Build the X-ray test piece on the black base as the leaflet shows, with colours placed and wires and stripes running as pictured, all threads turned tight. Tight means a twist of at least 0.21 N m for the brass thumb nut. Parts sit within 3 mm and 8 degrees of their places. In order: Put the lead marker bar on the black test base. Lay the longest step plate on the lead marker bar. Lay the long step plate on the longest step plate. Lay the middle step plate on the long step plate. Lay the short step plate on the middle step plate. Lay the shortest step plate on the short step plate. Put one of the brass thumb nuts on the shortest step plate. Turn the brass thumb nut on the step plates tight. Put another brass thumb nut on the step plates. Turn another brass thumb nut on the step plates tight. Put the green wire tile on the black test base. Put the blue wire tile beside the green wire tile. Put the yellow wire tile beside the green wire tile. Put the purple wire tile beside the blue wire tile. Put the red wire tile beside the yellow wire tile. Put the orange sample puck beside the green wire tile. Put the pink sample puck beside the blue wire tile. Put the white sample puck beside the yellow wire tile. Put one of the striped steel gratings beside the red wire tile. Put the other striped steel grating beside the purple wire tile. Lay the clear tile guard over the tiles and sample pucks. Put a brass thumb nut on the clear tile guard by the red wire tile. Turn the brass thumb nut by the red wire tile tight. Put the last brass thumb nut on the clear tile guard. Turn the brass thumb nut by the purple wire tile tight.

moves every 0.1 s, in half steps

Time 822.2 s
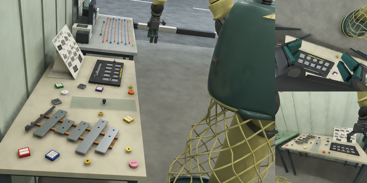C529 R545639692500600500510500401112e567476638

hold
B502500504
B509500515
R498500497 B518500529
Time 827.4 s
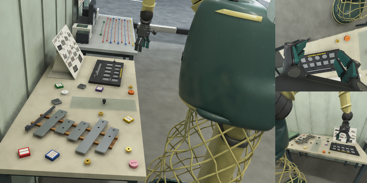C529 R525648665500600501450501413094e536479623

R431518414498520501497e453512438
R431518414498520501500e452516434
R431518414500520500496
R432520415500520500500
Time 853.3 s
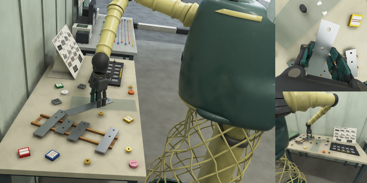C529 R472684540500600500561500421050e494553630

R484496608500558500500e546494588
R484496608498556501500e550496587
R483496609499556503500e552492583
R484496611501558502500e553496578
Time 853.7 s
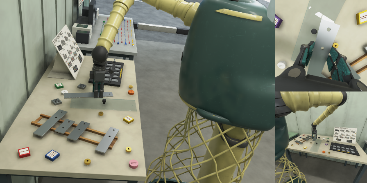C529 R468684564501600500521500402050e504552648

R484496608501558502500
R481496607499558503500
R483496609499558503500e557498565
R484494608501556502500e559502564
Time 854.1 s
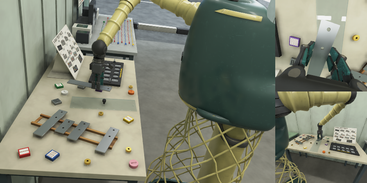C529 R465684585501600500482500402050e516552664

R484496608501556502500e557500558
R483496609502558503500e556500554
R483494606502558503500e552502547
R484494608501558502500e552502544
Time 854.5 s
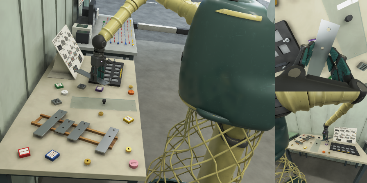C529 R460684611501600499437500423050e528553676

R484496608501556502500e549502539
R484496608503556501500e545502534
R481494607504558502500e539502529
R481496607504558502500e538504527
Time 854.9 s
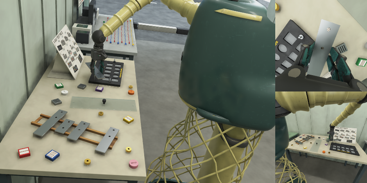C529 R457684635501600499409500458050e538554684

R484496603504556502500e532504522
R485496595504550502500e527506518
R487498584504544502500
R490506560503532501500
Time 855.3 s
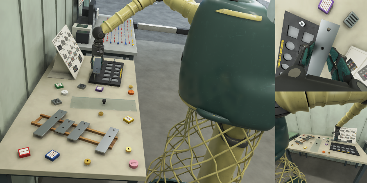C529 R453685655500600499400500493050e545556688

R494512538503520501500
R497512517503510501500
R499510506
hold
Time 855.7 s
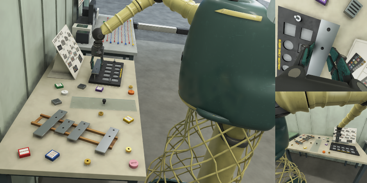C529 R453689659500600499400500500050e544558689

R501496497504500502500
R501494497
R501494497504500499500
hold
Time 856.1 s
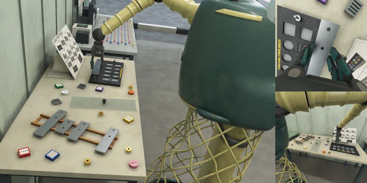C529 R453689659500600500400500500050e544558688

hold
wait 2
R502492496
hold
hold
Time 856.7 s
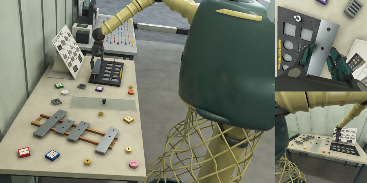C529 R453689659500600500400500500050e544558688

hold
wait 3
R502496499
R500500500
R498504501e498512501
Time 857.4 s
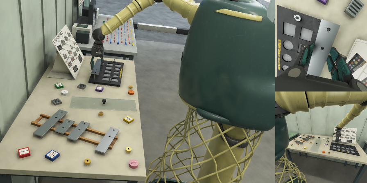C529 R453689659500600500400500500050e544558688

R498506501e498512501
R502506499e493506497
R502506499e496502498
R502504499e496502498
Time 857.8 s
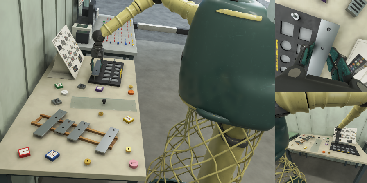C529 R453692659500600500400500500050e543560688

R501504497e496502498
R501506497e492502496
R502506499e492502496
R502506499e492502496
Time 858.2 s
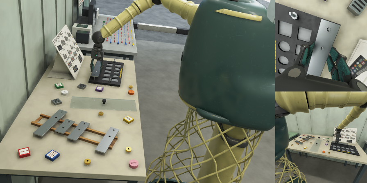C529 R453695659500600500400500500050e543562688

R501506497e492502496
R501494497
hold
hold
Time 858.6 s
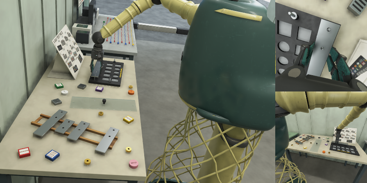C529 R453695659500600500400500500050e542562688

hold
hold
hold
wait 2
R500496500
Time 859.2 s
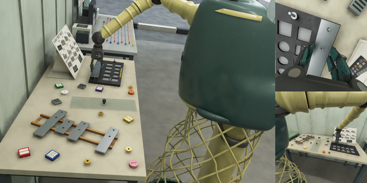C529 R453695659500600500400500500050e542562688

hold
R499498498
R501498497
R502500496
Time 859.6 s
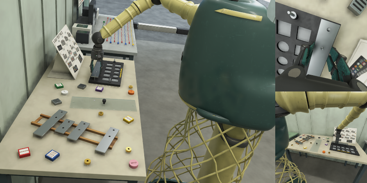C529 R452695659500600500400500500050e542562688

R502502496
R502504499
R500506500
R502506499
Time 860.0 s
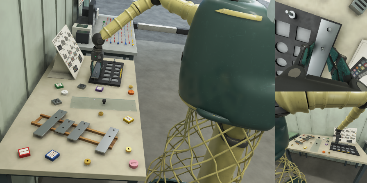C529 R453697659500600500400500500050e541563687

R501506497
R502504499
R502504499
R502506499
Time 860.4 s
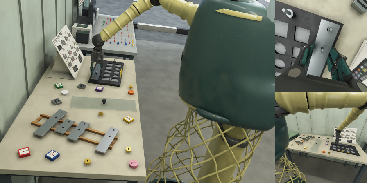C529 R453700659500600500400500500050e540564687

R502508499
R502506499
R502504499
R501502497
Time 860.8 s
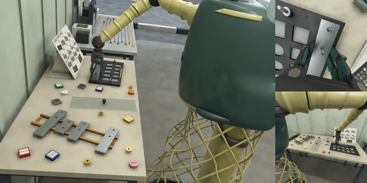C529 R453702659500600501400500500050e539565686

hold
hold
R502500499497500499510
hold
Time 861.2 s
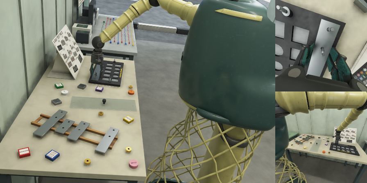C529 R453702659500600500400500500051e539565686

hold
hold
hold
hold
R500488500e508496504
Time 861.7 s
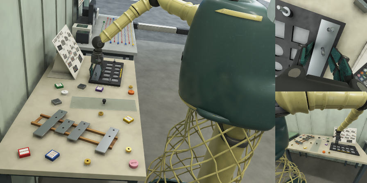C529 R453702659500600500400500500060e539565686

R501472497e512490507
R498452489500494500500e513474505
R495438479500488500500e512466504
R491436458500476500500e499466496
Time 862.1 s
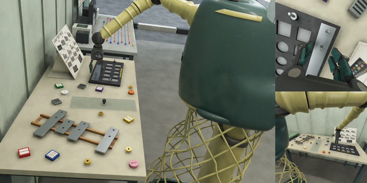C529 R452693657500600500400500496060e542561687

R486448437502464499500e487474487
R481468419502454499500e471488479
R477486409500448500500
R476496405499444498500
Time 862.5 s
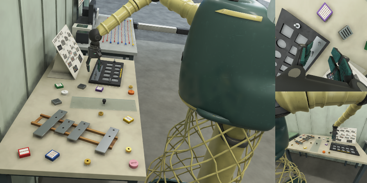C529 R449686641500600500407500464060e536557683

R477498402500442500500e450500462
R478500401500442500500e452506462
R479500403500444500500e449506457
R477498402500444500500e449502455
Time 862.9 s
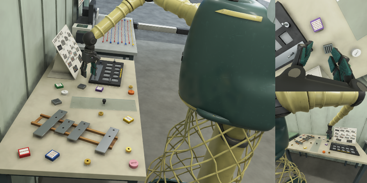C529 R444686620500600501431500428060e525557674

R477500402500444500503e452506455
R478500404498444501500e449512450
R478500404497444499500e449510447
R478498404500442500500e450510445
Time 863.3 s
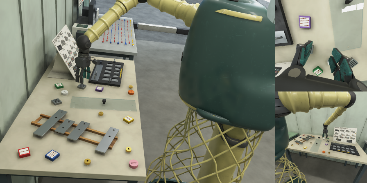C529 R439686599500600500467500406063e514559663

R478500404500442500500e452514443
R478500404498444501500e457510445
R476498405498444501500e459510443
R478498404500444500500e459512441
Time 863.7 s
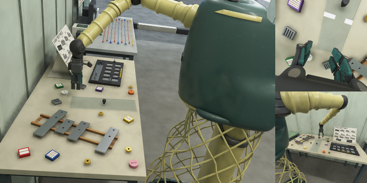C529 R435686581500600500504500400063e504562650

R477498402500444500500e459514436
R477502402500444500500e460520435
R477498402498444501500e463520436
R479500405498442501500e465516432
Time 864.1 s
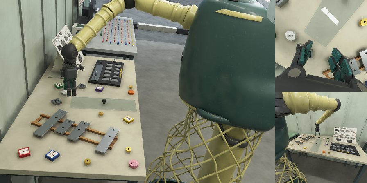C529 R429686557501600500550500414063e495565636

R479500405498442501500e467518431
R478498404501444502500e469524429
R476498405501444502500e471520425
R480506407500446500500e475526428
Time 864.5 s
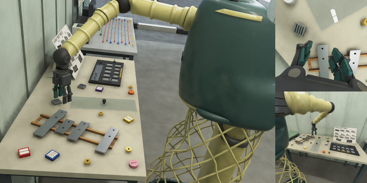C529 R424686537500600501582500443063e488570620

R480504414498450501500e479524434
R484510434498462501500e484522445
R490520454498474501500e489524459
R493520476499486503500
